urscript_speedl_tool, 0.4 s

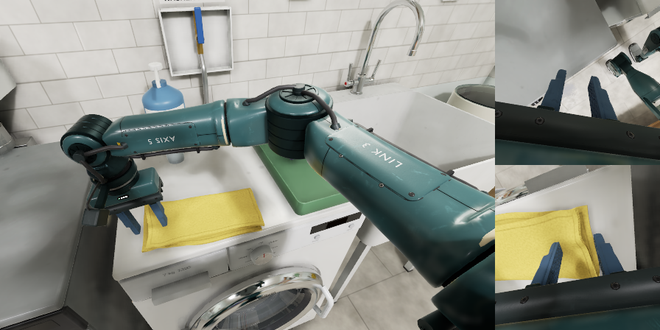R -202 397 299, 13 99 3, -96 14 -26, 45. L -430 284 147, 8 99 15, 88 0 -48, 32. Base. Head -20 39. Camera 1278, 0 63 78, 100 0 0

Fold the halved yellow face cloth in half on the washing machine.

speedl(in_tool([0.001, 0.007, 0.056, 0.00, 0.01, 0.08]), a=5) # right
rq_move(150) # right
speedl(in_tool([0.000, 0.000, 0.000, 0.00, 0.00, 0.00]), a=5) # left
rq_move(180) # left
set_base([0.000, 0.000, 0.000])
set_head([0.00, 0.00])
